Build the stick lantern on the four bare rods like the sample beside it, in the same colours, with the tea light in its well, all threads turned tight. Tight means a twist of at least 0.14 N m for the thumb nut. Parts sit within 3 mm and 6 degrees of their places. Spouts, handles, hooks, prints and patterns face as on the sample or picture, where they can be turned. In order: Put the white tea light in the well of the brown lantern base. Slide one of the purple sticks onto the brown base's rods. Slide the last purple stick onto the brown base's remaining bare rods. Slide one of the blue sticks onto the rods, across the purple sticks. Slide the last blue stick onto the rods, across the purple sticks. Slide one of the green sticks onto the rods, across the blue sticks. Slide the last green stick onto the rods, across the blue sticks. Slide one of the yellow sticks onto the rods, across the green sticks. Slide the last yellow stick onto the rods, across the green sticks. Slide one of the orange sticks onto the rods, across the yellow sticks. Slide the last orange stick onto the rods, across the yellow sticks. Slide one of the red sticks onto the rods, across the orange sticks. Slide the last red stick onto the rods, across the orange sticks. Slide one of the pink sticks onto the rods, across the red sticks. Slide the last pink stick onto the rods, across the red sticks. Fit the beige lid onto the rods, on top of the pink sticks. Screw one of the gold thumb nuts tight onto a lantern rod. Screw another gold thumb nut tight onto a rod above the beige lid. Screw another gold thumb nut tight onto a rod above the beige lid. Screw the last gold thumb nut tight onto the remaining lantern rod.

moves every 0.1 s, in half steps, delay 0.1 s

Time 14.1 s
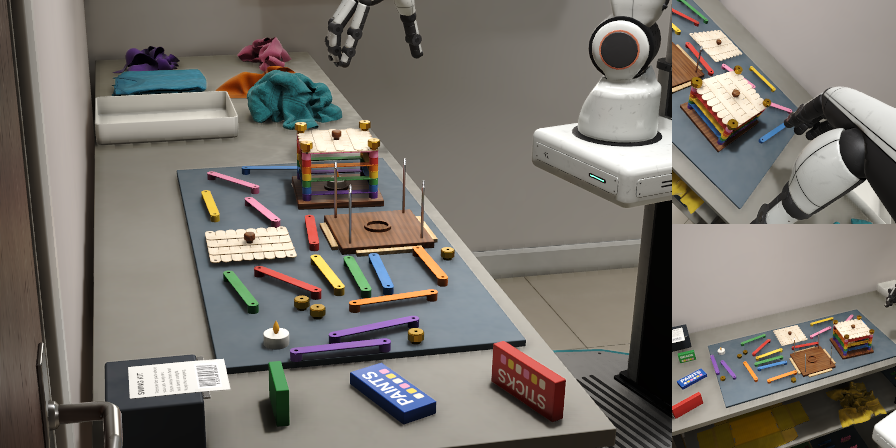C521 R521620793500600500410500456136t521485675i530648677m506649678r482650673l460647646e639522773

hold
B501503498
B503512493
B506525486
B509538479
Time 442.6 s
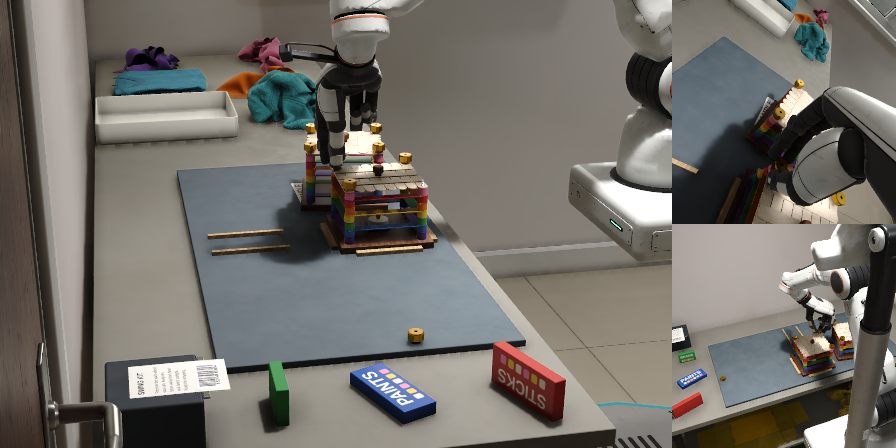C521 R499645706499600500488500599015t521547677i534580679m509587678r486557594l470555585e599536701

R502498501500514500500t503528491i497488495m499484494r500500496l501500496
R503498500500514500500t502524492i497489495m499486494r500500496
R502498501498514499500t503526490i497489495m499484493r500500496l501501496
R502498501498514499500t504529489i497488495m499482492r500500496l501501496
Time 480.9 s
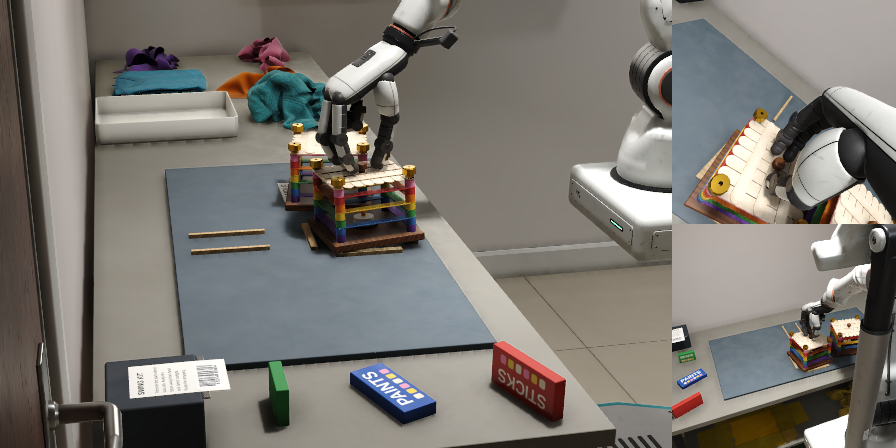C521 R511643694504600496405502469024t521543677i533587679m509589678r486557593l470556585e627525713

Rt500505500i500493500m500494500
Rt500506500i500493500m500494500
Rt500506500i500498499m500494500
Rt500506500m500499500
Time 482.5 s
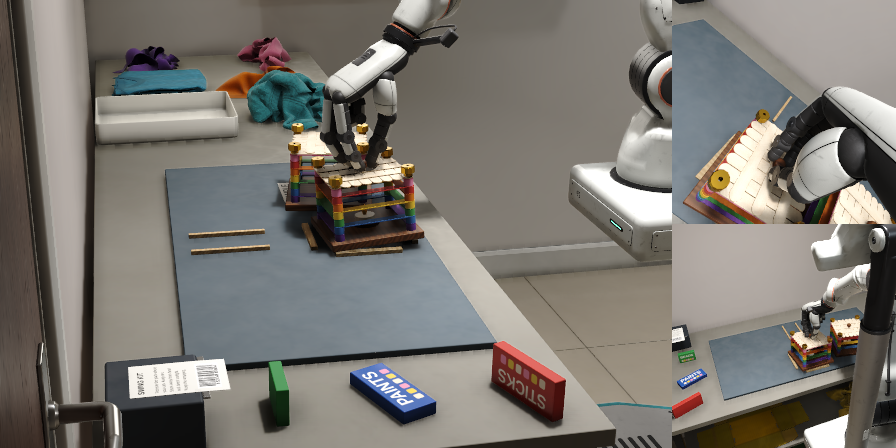C521 R511642694504600496405502469005t521552676i535577679m508579678r486558583l470558575e628525713

R502492501502504501500r500502498l500501498
R502492501503508502500
R500492503503508502500
R499494502503508502500i496484494r499502499
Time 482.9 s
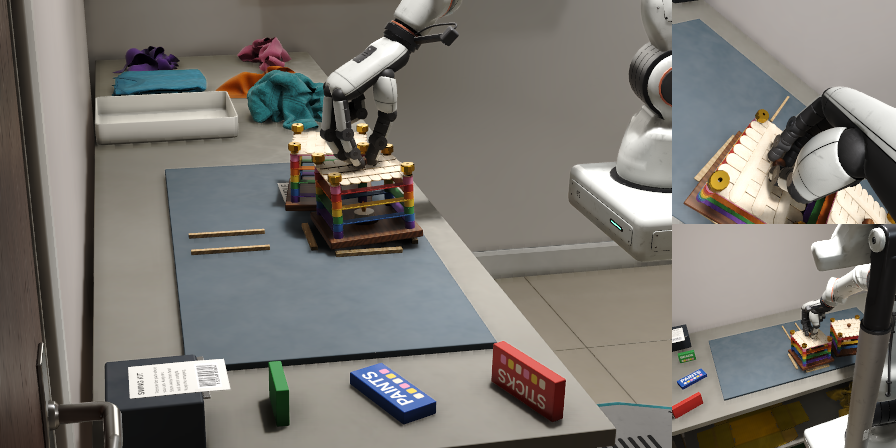C521 R511641694503600497404502472005t521552676i534577678m509579678r486560580l469559572e629524713

R500496503503508502500
R502496501503508502500
R502496501503508502500
R500498500503508502500
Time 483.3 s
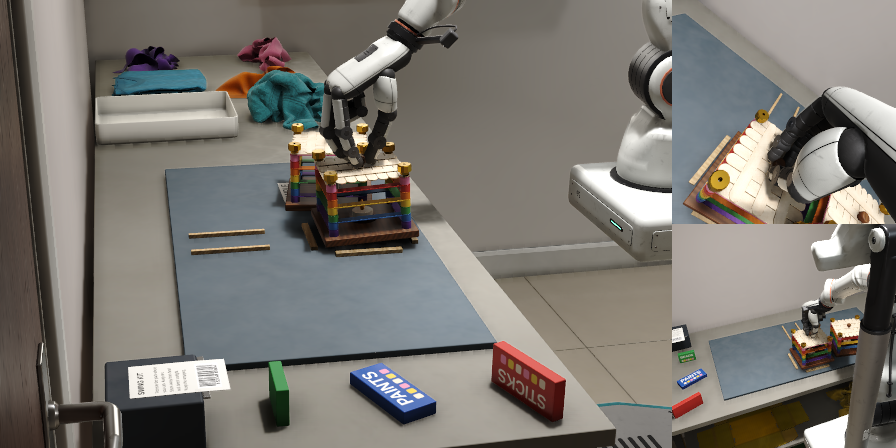C521 R510640695501600499403501477005t522552676i534577679m509579678r485561579l469559572e630524713

hold
R502496501
hold
hold
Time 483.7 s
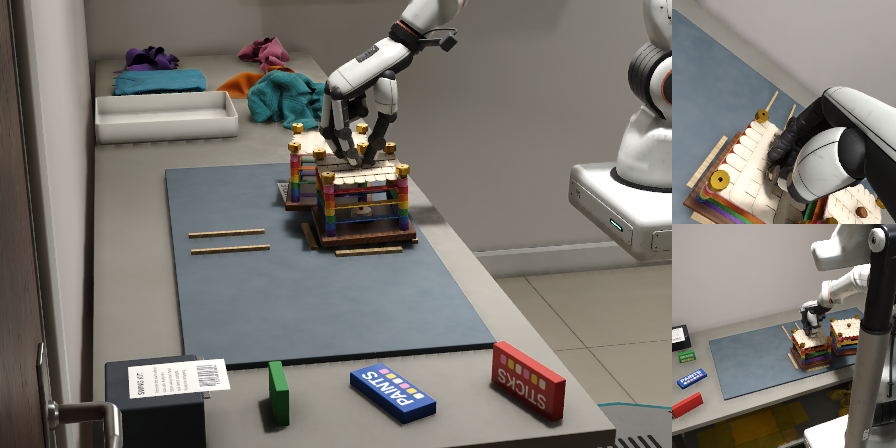C521 R510641695500600500402500481005t522552676i534577679m509579678r485561579l469559572e631524713

hold
hold
R500494500
hold
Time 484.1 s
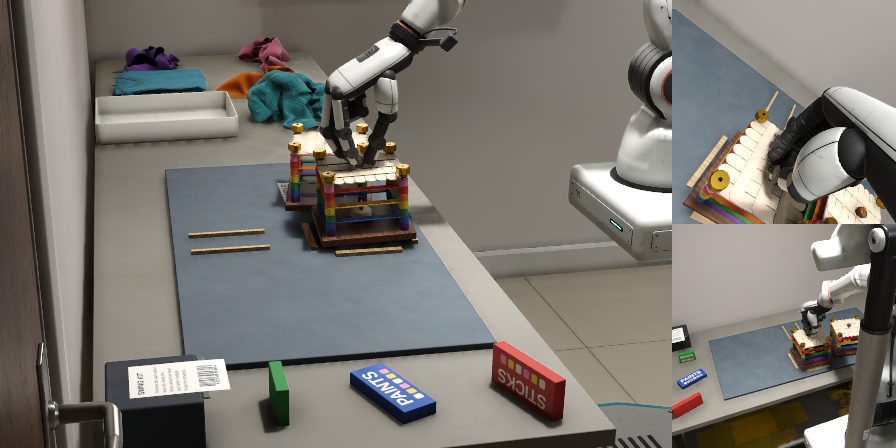C521 R510641695500600500402500481005t522552676i534577679m509579678r485561579l469559572e631524713

hold
hold
hold
hold
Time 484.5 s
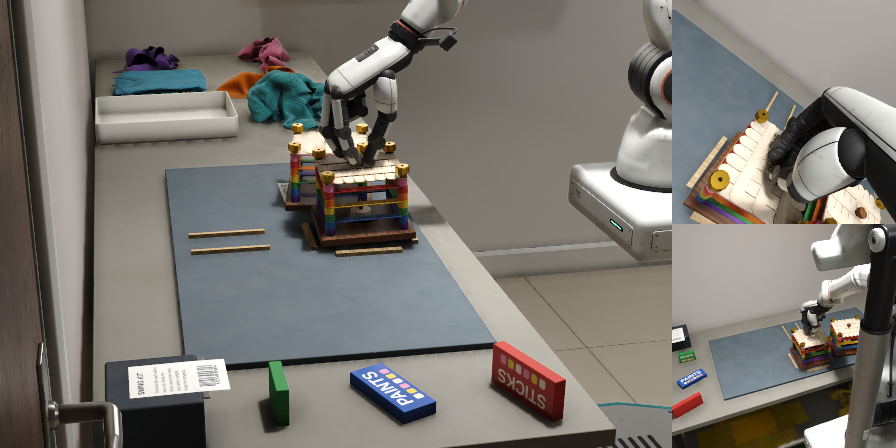C521 R510640695500600500402500481005t522552676i534577679m509579678r485561579l469559572e631524713

hold
R502498501499500502500
R502498501498498503500
R503498500498496503500
R503498500498496503500
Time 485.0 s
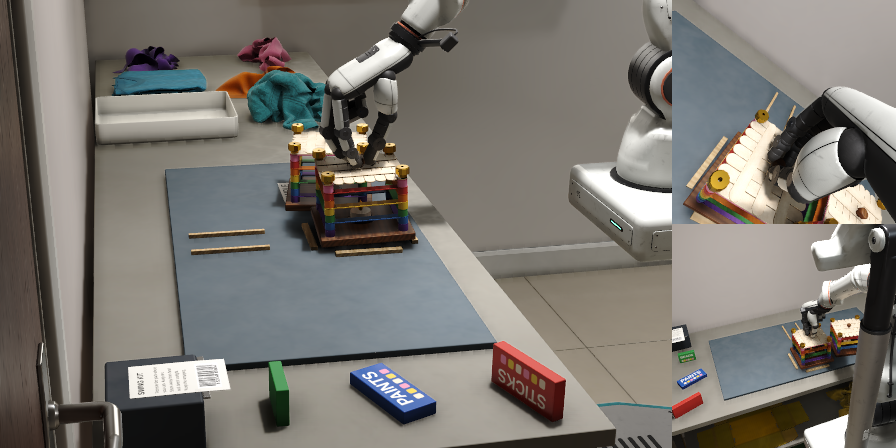C521 R510641695499600499402499480005t522552676i534577679m509579678r485561579l469559572e631524713

R503500500498496503500
R503500500498496503500
R502498501498498503500
hold
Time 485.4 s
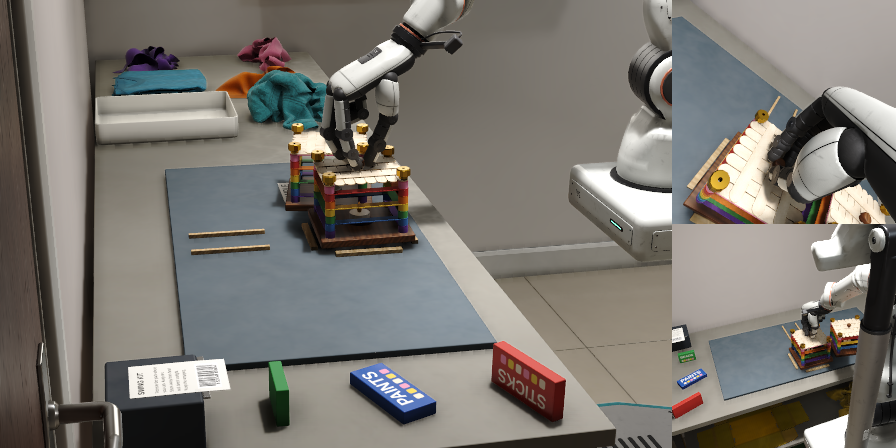C521 R510641694497600498403497477005t522552676i534577679m509579678r485561579l469559572e631524713

hold
hold
hold
hold
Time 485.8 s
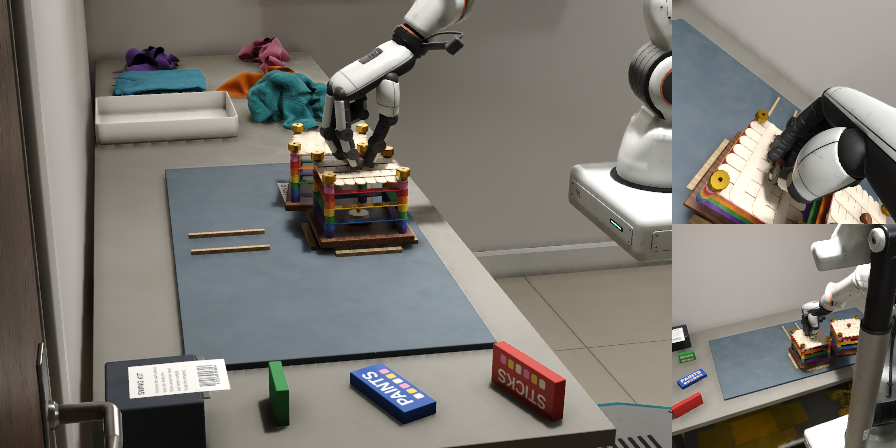C521 R510641694496600497403496477005t522552676i534577679m509579678r485561579l469559572e631524713

hold
R503498502
hold
R502500501
R502500501
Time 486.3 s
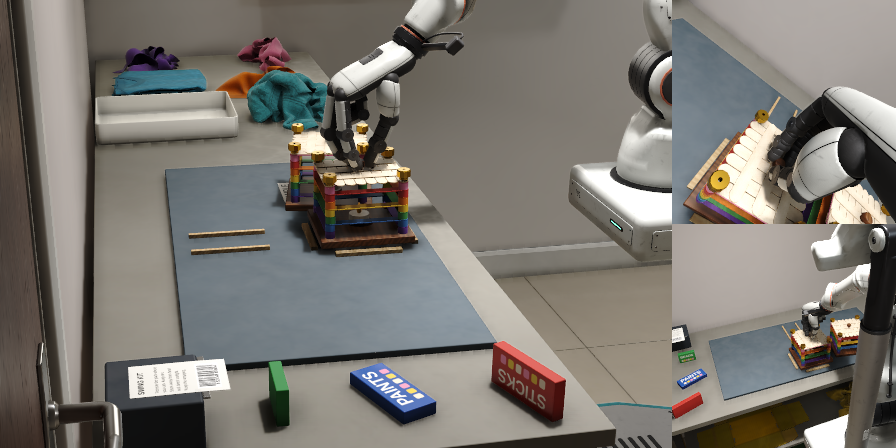C521 R510642694496600497403496477005t522552676i534577679m509579678r485561579l469559572e631524713

hold
R502500501
R502500501
R502502501
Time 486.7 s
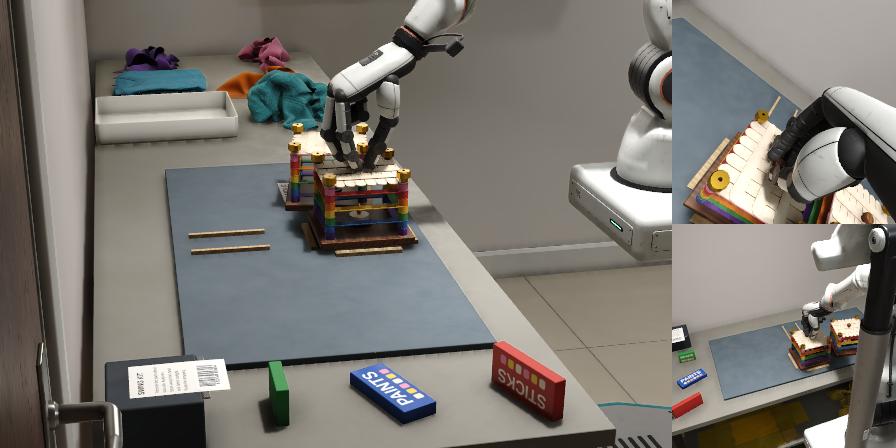C521 R510642694496600497403496477005t522552676i534577679m509579678r485561579l469559572e631524713

R502500501i495483493
R502500501
R502500501
R502500501
